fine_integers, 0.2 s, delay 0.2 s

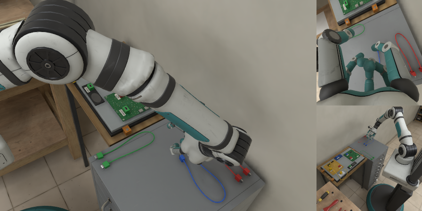R 556 -310 144, 20 59 -78, 11 -81 -58, 55, tips 0 -66 147, 21 -7 147, -9 -15 109, 14 -19 85, -22 -7 147. Base. Camera 124 -575 853, 50 44 -74, 71 -70 6
55588,-30974,14367,-24950,-554,-2915,5527,0,-6563,14683,2116,-657,14670,-942,-1531,10857,1390,-1870,8525,-2152,-719,14708,0,0,0

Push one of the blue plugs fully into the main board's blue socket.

55247,-32954,6975,-23828,3514,-1836,5722,0,-6567,14680,2140,-604,14662,-1271,-1803,9737,1271,-1718,9297,-2160,-732,14705,-9,-10,0
